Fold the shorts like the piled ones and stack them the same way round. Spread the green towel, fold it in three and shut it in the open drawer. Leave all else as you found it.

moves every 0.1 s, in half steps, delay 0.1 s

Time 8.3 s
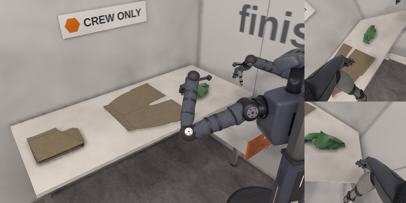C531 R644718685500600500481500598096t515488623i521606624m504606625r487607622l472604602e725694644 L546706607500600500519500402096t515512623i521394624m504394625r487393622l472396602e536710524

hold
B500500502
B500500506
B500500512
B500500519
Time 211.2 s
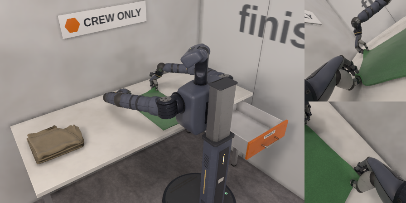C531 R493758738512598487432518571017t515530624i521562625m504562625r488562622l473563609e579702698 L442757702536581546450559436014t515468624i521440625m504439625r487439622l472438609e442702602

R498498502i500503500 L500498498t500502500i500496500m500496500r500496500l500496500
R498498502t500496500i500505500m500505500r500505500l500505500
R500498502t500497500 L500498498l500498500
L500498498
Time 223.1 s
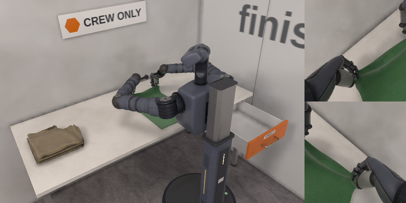C531 R493747729497600505441494580000t518546621i522559626m504554624r488550622l473552609e589698700 L448747698497600504555505417000t519452621i521439626m504445624r487449622l472446609e439703599

R526464463507500505500 L526462465507500505500i498529487
R527468460507498505500 L526470463507500505500r500501500l501501500
R529474460507500505500 L525476461507500505500t503468479
R529480458507500505500 L527478460506500503500l500501500
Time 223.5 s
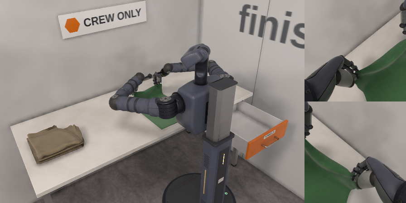C531 R498740721492599510441487580000t518546621i522559626m504554624r488550622l473551609e597696702 L454740690492599510555512417000t520453621i522439626m503447624r487449622l472447609e436701593

R529482456507500505500 L529480460506500503500e489494477
R531484454504500503500 L531484458507500505500e489492477
R533486456504500503500e526490501 L531486456507500505500e491492479
R533492454507500505500r500499500 L531492456504500503500
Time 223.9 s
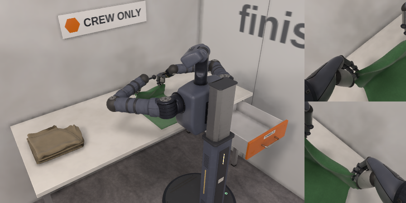C531 R505736712489598515442481579000t518546621i522559626m504554624r488550622l473551609e604696702 L460736681489598516555519418000t520452621i523439627m503447624r487449622l472448609e433700587

R531498454507500505500 L531498456504500503500
R531502454506500503500 L531504456507500505500
R533506454506500503500 L531506456507500505500
R533510454507500505500 L531508454506502503500
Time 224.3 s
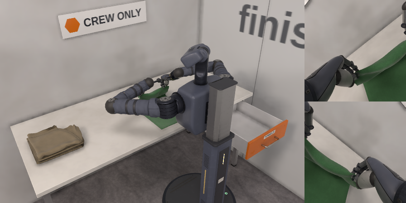C531 R511735702485597521443474578000t518546621i522559626m504554624r487549622l473551609e609696702 L467735672485597521554525420000t520452621i523439627m503447624r487449622l472448609e432700583

R533510454507500505500e516510498 L531510454506500503500r500501500
R531512456507500505500e512506499 L531512458507500505500
R529516458507500505500 L529516460507500505500
R527524460506500503500 L526524463507500505500
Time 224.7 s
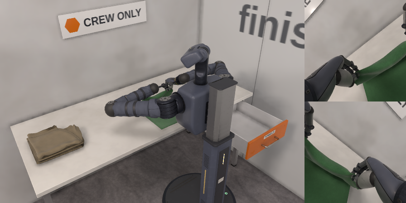C531 R518738692480595526444467576000t518546621i522559626m504554624r488549622l473551609e612698701 L473737662482595526552532421000t520452621i523439627m503447624r487450622l472448609e431703579

R526530463507500505500 L524530463507500505500e503522494
R524536463507500505500 L524536465507500505500e506524497
R522538467509500505500 L522538469507500505500e506528497
R514524480 L516524482504500503500i497530486e504520500
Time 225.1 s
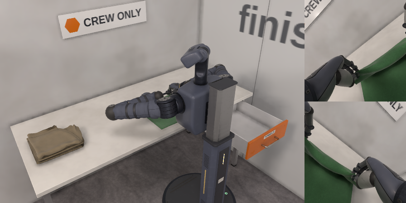C531 R524744684477592531445461574000t518546621i522559626m504554624r488549622l473551609e613704700 L478744655478592532551538423000t520452621i523439627m503447624r487450622l472448609e432709578

R505508493 L505508493
Lm502509495
hold
hold
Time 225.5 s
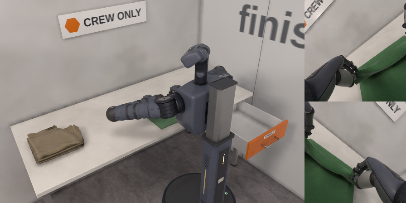C531 R525747682476591532446460574000t518546621i522559626m504554624r488549622l473551609e613707699 L480746653477592533551540424000t519452621i521439627m504447624r487450622l472448609e432711578

Lm500510495
hold
hold
hold
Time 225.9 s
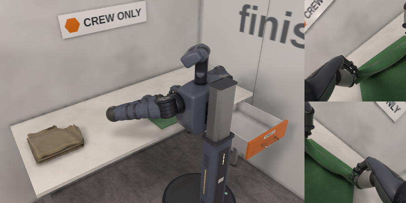C531 R525746682476592532446460574000t518546621i522559626m504554624r488549622l473551609e613707699 L479746653478592533551540424000t519452621i521438627m503448624r487450622l472448609e432711578

R498500502 L498500502 B499500500
R497500504 L497500504 B498500500
R497500506 L497500506 B497500500
R495500509 L495500507 B495500500
R493500511 L493500509 B494500500
